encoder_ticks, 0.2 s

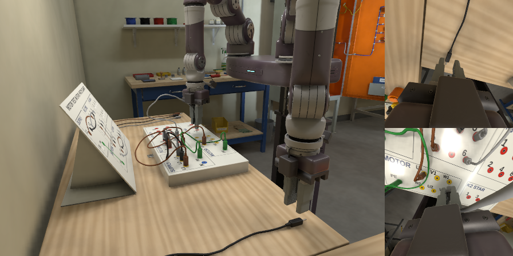R joints -32 51 5 123 4 2 -2, 327 -20 929, -1 0 -100, 51 -86 0, 12. L joints 54 67 -5 110 -3 8 -44, 279 494 880, -1 0 -100, 13 -99 0, 24. Torso joints 838. Base. Camera 635 876 1210, -29 -90 -31, -95 32 -3
1682,2626,2103,3444,2090,2072,2024,12,2664,2810,1990,3303,2016,2138,1551,24,838,0,0,2048

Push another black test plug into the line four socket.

1686,2639,2128,3426,2091,2048,2018,0,2676,2818,1999,3307,2018,2112,1513,24,838,0,0,2048
